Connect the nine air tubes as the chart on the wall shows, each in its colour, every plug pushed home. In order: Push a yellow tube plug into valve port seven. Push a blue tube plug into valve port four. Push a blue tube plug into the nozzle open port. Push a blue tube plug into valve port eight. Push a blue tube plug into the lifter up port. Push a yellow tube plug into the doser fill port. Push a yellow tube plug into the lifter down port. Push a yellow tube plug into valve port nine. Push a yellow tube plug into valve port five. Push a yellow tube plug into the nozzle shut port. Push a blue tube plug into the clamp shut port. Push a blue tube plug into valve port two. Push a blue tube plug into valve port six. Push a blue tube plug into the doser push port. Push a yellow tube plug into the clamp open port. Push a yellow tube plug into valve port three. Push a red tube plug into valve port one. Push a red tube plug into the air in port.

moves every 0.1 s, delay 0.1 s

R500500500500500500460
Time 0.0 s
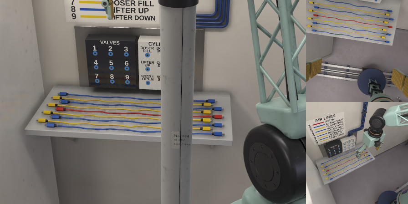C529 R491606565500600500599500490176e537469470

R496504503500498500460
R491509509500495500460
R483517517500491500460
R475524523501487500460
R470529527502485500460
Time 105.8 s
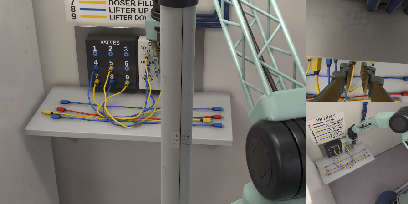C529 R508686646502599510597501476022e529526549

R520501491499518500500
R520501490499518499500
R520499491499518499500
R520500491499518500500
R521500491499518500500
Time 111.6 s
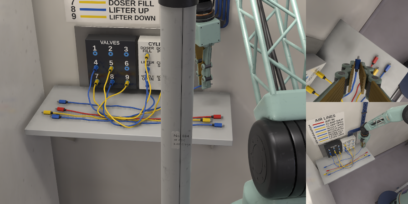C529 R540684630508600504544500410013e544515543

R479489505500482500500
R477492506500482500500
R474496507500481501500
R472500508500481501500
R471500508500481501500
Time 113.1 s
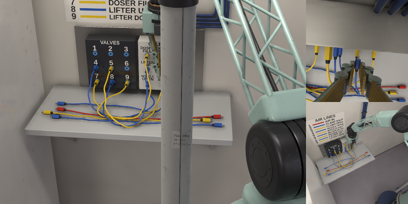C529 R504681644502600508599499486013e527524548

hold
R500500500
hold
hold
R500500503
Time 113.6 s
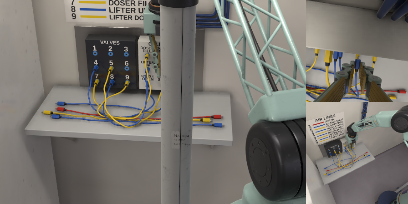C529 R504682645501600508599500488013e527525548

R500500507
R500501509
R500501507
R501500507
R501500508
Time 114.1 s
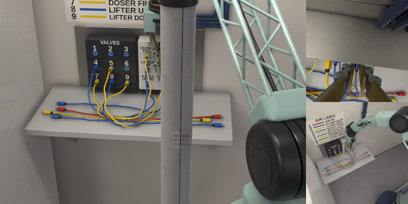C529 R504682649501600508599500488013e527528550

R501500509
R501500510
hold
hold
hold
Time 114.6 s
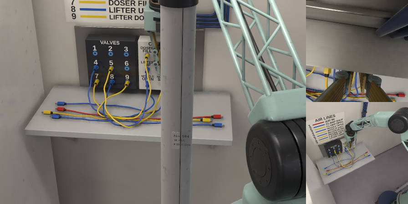C529 R505682651501600506599500488013e527530552

R500500503
R500500501502500500515
R500500500502500500509
hold
hold
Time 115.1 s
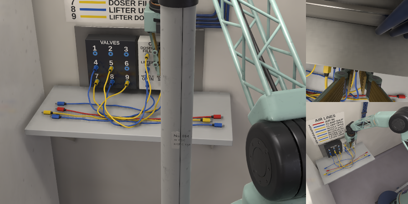C529 R505682651501600509599500489024e527528551

hold
hold
hold
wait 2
R500491498
R499479495
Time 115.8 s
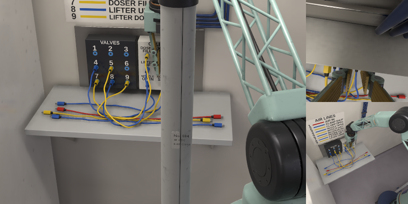C529 R505682650501600509599500488022e527527550

R499465490
R498458488
R492456488499497500500
R482461488499493500500
R468478491498488499500
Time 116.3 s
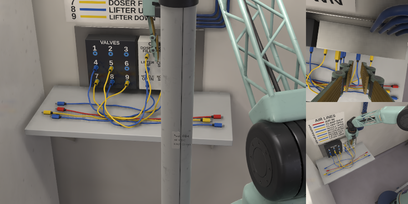C529 R502661645500600510600501492022e528514539

R456493495498484499500
R451502498498482500500
R451502497499481500500
R451500497499481500500
R451501497499481501500
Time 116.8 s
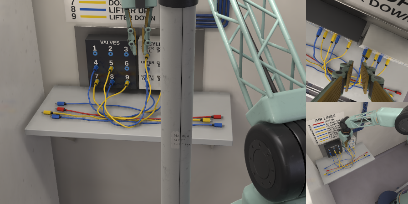C529 R478657643499600508597499523022e514519539

R451502498500481501500
R452500497500482501500
R452501497500482501500
R452502498500481501500
R452500498500481501500
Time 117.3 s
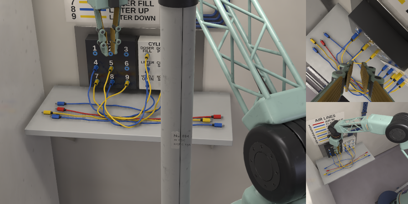C529 R452658642498600506583499556022e500528540

R451501498500482501500
R452503498500482501500
R454505498500482501500
R459517499500482501500
R466530500500482501500
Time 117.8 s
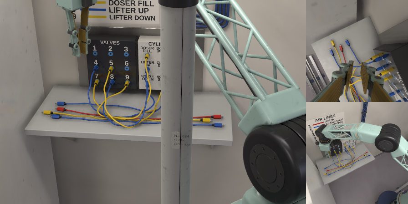C529 R426659642496600503559499581022e486542543

R474542500500483501500
R481548500500484501500
R485551501500485501500
R486551501500485501500
R487546500501487501500
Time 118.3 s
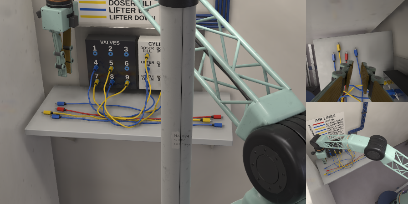C529 R414683642497600500530501595022e477563549

R489538500501490501500
R492526500501492501500
R495518501501495501500
R498509500501498501500
hold
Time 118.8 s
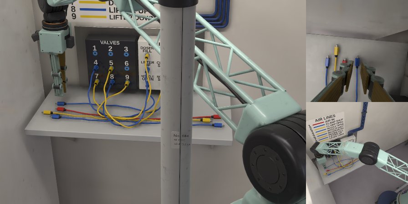C529 R409698642497600500515501599022e473572550

hold
hold
R503510500500496500500
R505519500500493500500
R505523501500493500500
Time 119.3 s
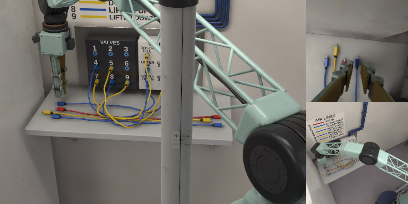C529 R410702642497600500510500599022e474574551

R504518500500495500500
R502512500
R500509500501499500500
R500506500
R500503500
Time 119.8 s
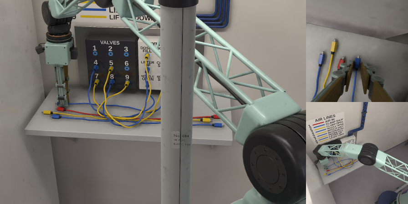C529 R411710642497600500504500600022e473577552

R500502500
R500502500500500500490
R500502500500500500490
R500502500500500500490
R500501500500500500493
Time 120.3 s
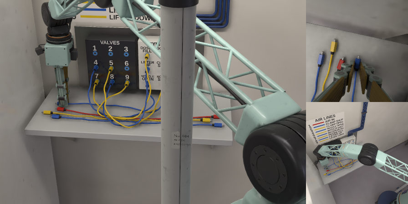C529 R411710642497600500504500600014e473577552

R500501500500500500493
R500501500500500500493
hold
hold
R500492499
R501481498500502500500
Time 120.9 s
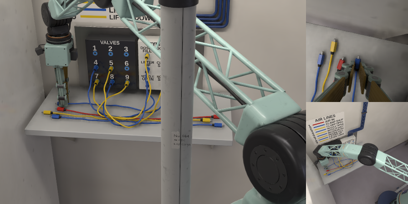C529 R411710642497600500504500600013e473576552

R504467497500507500500
R508462497499511500500
R511462498499515500500
R513466500499517500500
R513468500499518500500
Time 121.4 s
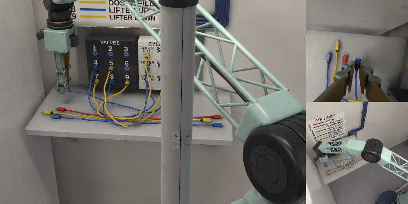C529 R415692641496600502523499597013e478559548

R513469500499518500500
R513469500499518500500
R512469501499518500500
R513469500499518499500
R513471501499518499500
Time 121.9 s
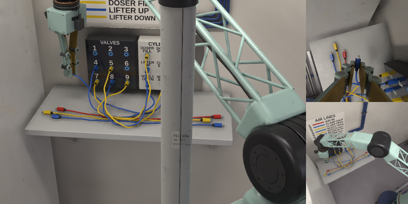C529 R422675641495600503555500583013e484546544

R515476501499518499500
R517483502500518499500
R519491503500518500500
R521495504500518500500
R523498505499518499500
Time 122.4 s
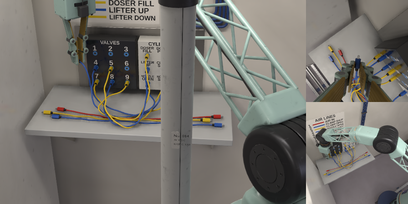C529 R430665641496600505579500562013e489539542

R523499505499518499500
R522500505499517499500
R523499505500517499500
R523500506500518499500
R523499505500518499500
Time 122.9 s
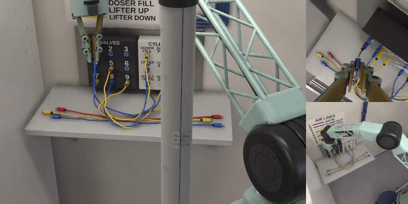C529 R442665644498600505595500532013e495535543

R522500505500518499500
R521501506500517499500
R515504510500515499500
R509507512500512500500
R504507511500509499500
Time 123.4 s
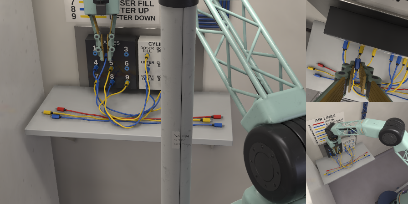C529 R453665647500600505600500499013e501534545

R502506508500506499500
R500502505501503500500
hold
hold
hold
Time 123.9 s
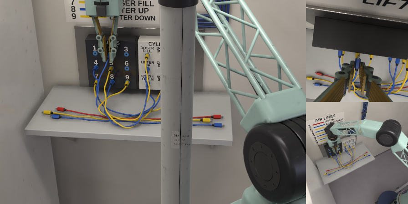C529 R455668651501600505599500489013e501538548

R500501503
R500500506
R500501507
R500500507
R501500507
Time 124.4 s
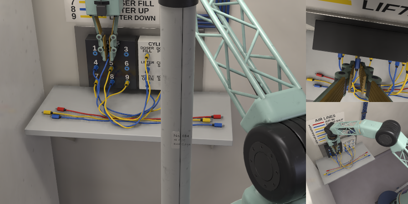C529 R455668653501600505599500489013e500540549

R501500508
R501500509
R501500510
hold
R500500505
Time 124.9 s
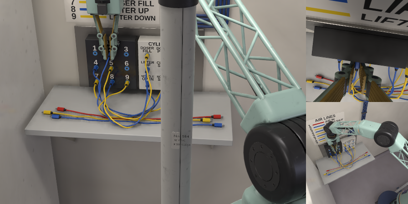C529 R455668656501600503599499489013e501544552

hold
hold
R500500503
R500500501502500500515
R500500501502500500509
